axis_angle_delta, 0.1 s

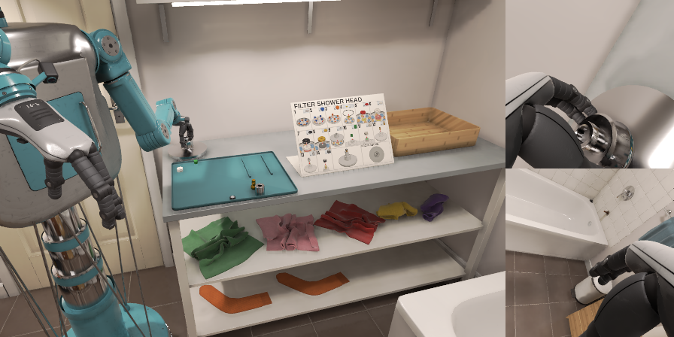R 524 -216 1229, 0 0 -100, 100 0 0, 96, tips 15 -12 123, 21 106 124, 4 106 125. L -62 668 862, 1 0 -100, 27 -96 0, 63, tips 15 -8 124, 24 -86 125, 7 -86 125. Base. Camera 898 -427 1465, -43 77 -47, 88 48 -3

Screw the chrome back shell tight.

right position: 0.0 0.0 0.0
left position: 0.0 0.1 0.0; rotation: 0.00 0.02 1.00 27.0; thumb: 0.0 0.0 0.0; index: 0.0 0.0 0.0; middle: 0.0 0.0 0.0
base: 0.0 0.0 0.0
